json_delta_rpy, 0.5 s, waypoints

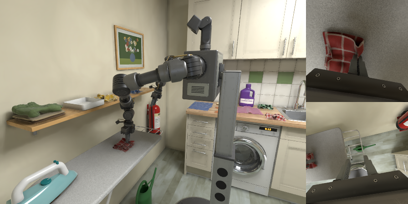R 499 -164 1101, 34 4 -94, 3 -100 -4, 40. L 526 193 905, 10 1 -100, -2 -100 -1, 3. Base. Camera -136 1072 1451, 44 -87 -23, -89 -45 -1

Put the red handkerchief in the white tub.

{"right": {"position": {"x": -0.2, "y": 0.2, "z": 0.3}}, "left": {"position": {"x": -13.6, "y": 46.3, "z": 186.0}, "rotation": {"roll": 2.1, "pitch": -9.1, "yaw": 2.4}, "grip": 0.05}, "base": {"forward": -0.1, "left": 0.0, "turn_left": 0.0}}
